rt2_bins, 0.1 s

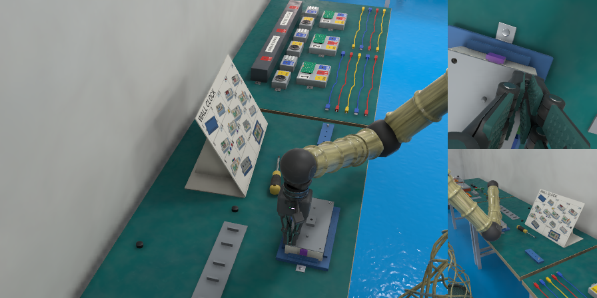R 566 78 63, 0 -2 -100, 100 -4 0, 7. Base. Camera 480 1161 1105, 20 -79 -58, -97 -25 0

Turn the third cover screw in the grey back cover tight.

0 128 128 128 127 127 125 255 128 128 128
